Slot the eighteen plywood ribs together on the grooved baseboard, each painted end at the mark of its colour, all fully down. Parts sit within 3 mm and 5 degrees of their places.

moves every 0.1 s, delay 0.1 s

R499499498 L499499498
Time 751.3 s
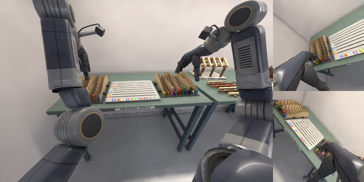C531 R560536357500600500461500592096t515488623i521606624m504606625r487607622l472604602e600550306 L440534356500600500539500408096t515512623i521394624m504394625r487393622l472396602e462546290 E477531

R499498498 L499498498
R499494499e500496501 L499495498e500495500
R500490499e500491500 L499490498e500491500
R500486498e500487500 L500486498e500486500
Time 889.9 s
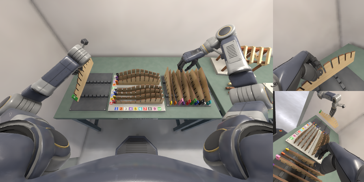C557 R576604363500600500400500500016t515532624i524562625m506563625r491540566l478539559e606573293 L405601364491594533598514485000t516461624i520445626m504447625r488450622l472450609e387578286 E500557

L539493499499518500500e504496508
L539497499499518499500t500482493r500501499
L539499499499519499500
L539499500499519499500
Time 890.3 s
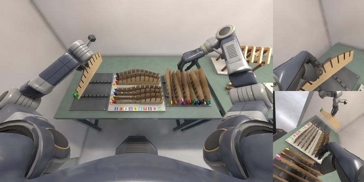C557 R576604363500600500400500500016t515532624i524562625m506563625r491540566l478539559e606573293 L421596364500594533591514462000t516461624i520445626m504447625r488450622l472450609e388575289 E500557

L540499500499518499500e507499510
L540499499499518499500e507497510
L539499499498519500500e507497510
L539499499498519500500e509499511
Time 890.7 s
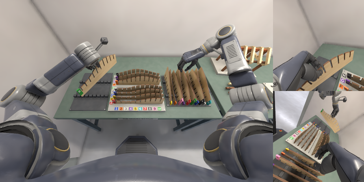C557 R576604363500600500400500500016t515532624i524562625m506563625r491540566l478539559e606573293 L439596364510595530577512437000t516461624i520445626m504447625r488450621l472450609e391575293 E500557

L539499500499518499500e509499511
L539499500499518499500e510499511
L539499500499519499500e511499511
L539498500499519499500t499482493m500503499e511499511
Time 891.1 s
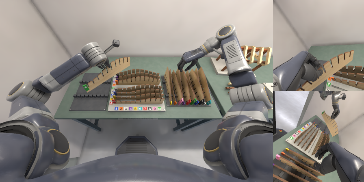C557 R576604363500600500400500500016t515532624i524562625m506563625r491540566l478539559e606573293 L456596364517596523557510418000t516461624i520445626m504447625r488450621l472450609e395574298 E500557

L539498500499518499500e512498512
L539498500499518499500e513498512
L539499500499519499500e515499512
L539499499499519499500e516499512
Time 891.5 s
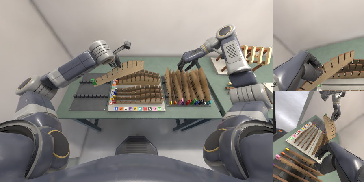C557 R576604363500600500400500500016t515532624i524562625m506563625r491540566l478539559e606573293 L474595365524596515532507405001t515461624i520445626m504447625r488449621l472450609e400573303 E500557

L539499499499518499500e516498512
L539500500499518499500e517498512
L537505500499518499500e519501511
L534511500499516499500e516505508
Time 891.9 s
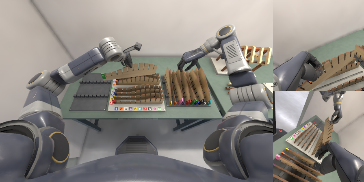C557 R576604363500600500400500500016t515532624i524562625m506563625r491540566l478539559e606573293 L492596365527596506504505400001t515462624i520445626m504447625r488449621l472450609e407572309 E500557

L522518499500510499500
L509521498500505500500
L501514498
hold
